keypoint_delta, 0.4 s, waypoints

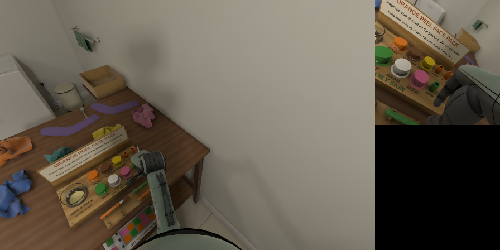R -217 722 415, -2 100 2, -61 -3 79, 9, tips 19 36 149, 21 76 150, 8 52 89, -13 48 79. Base. Head 0 44. Camera 814, 0 70 72, 100 0 0

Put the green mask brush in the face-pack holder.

R569529506418472428422474420t500500500i499500500m500500500r500500500 B500500500
